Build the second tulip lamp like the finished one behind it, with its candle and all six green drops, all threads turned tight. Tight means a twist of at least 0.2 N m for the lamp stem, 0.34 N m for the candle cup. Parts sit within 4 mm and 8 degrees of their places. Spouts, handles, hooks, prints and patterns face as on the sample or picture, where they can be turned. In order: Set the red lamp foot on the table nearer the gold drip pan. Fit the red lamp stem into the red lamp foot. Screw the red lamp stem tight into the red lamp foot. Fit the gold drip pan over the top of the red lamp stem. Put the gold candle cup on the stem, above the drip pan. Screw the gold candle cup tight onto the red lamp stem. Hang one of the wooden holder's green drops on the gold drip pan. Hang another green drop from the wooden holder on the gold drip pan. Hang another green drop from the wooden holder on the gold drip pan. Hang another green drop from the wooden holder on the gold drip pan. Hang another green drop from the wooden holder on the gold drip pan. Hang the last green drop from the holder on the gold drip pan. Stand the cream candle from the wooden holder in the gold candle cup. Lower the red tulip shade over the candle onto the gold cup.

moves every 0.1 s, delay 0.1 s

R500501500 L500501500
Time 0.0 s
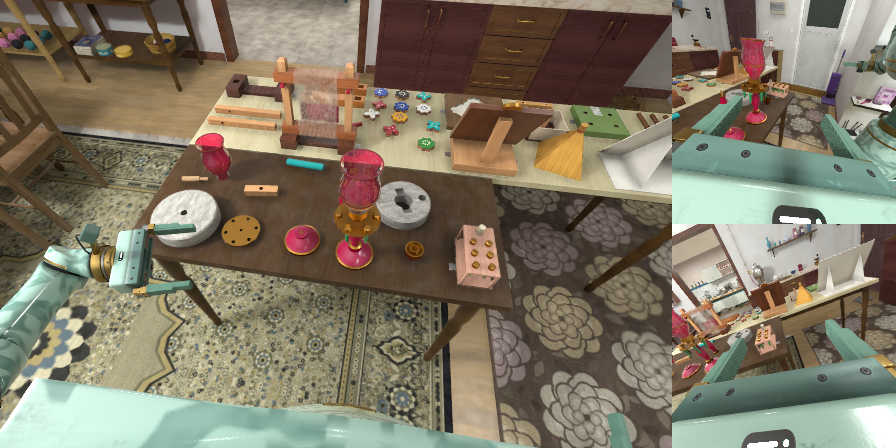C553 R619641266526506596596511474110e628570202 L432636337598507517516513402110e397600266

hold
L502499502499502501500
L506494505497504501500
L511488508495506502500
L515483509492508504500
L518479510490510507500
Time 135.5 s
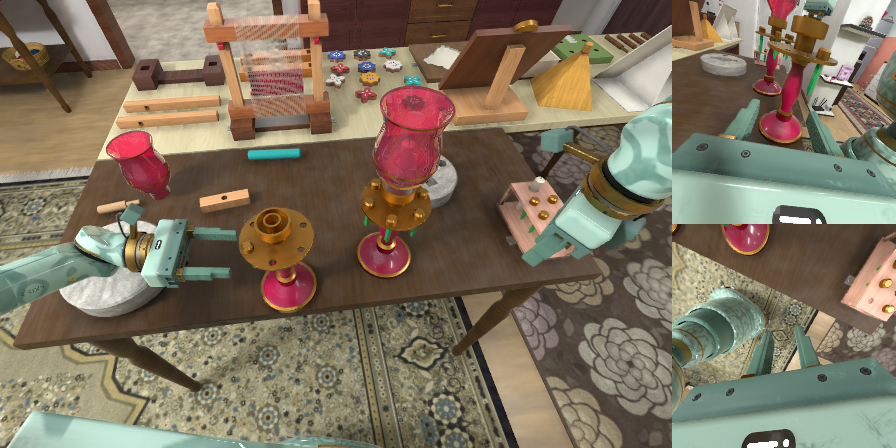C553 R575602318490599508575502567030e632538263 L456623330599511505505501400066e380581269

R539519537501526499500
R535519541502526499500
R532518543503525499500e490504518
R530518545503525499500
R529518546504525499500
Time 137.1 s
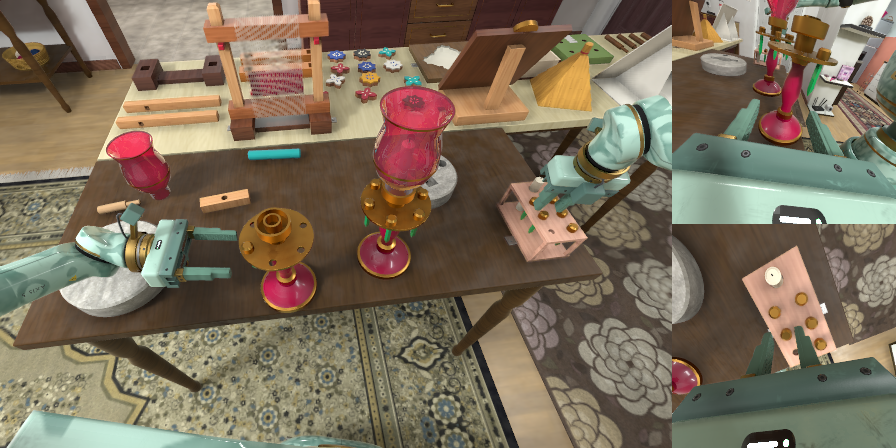C553 R606626358502598519599500490030e619552279 L456623330599511505505501400066e380581269

R501513499
R501515499
R500512500
R500507500
R500503500
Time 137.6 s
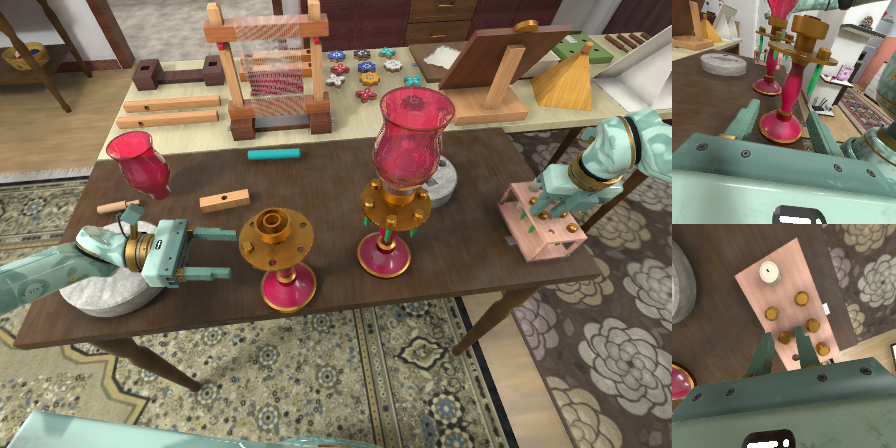C553 R607631358502598519599500490030e618555280 L456623330599511505505501400066e380581269

hold
R500501499500500501470
hold
R500501500500500500500
hold
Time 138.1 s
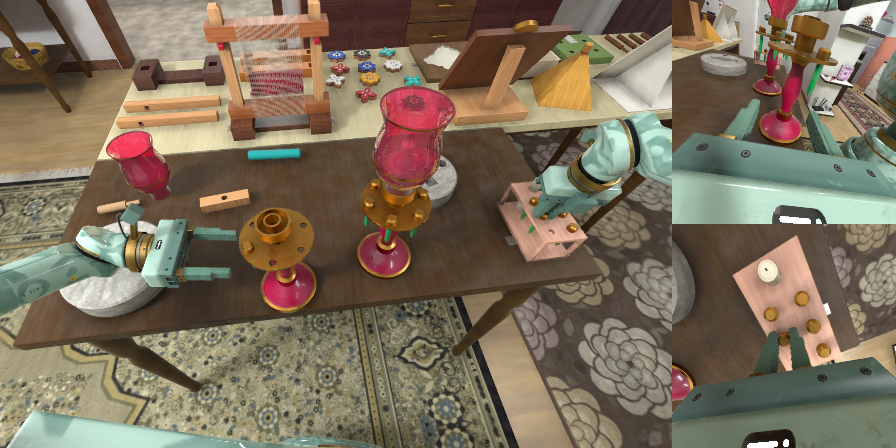C553 R607631358501598519599501490016e618555280 L456623330599511505505501400066e380581269

hold
hold
R500487499
R500472499
R499458500
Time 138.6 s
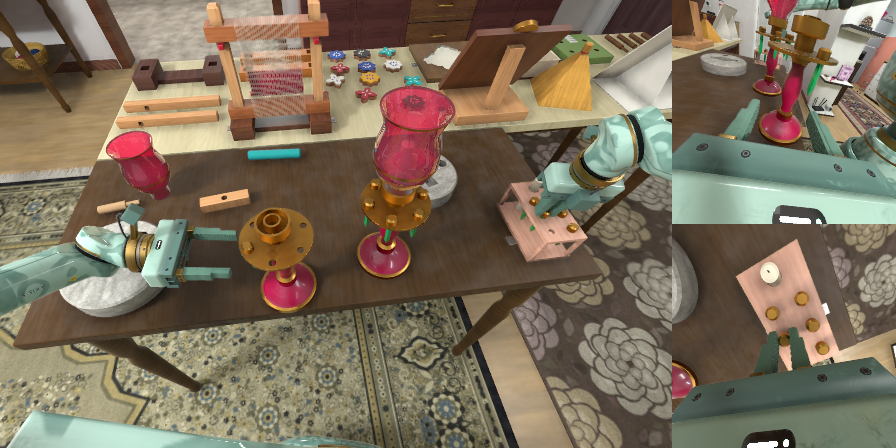C553 R607627358501598519599501490016e619554279 L456623330599511505505501400066e380581269

R497452499500499500500
R487452493499496499500
R476458487498494499500
R464467481497491499500
R458475478497489498500
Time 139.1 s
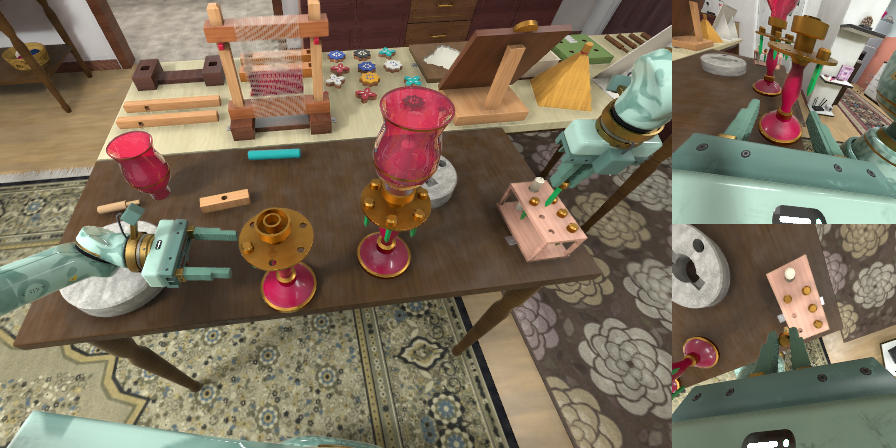C553 R600604354501598518600499496016e623542276 L456623330599511505505501400066e380581269

R455478476497488498500
R454479476497488499500
R454479476497489499500
R454479476497489499500
R453478476497489500500
